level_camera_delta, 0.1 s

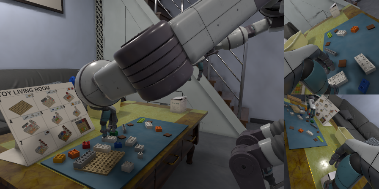R 378 93 1341, 0 100 0, -98 0 -20, 50, tips 22 23 153, 30 93 155, 6 93 154. L -155 310 828, 1 100 3, -28 3 -96, 43, tips 21 -26 153, 33 -90 155, 9 -89 154. Camera 369, 0 16 99, 100 -1 0

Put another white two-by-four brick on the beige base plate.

R500500500500500500499t500500500i500500500m500500500 L503516502500500500499t500499500i500501499m500501500
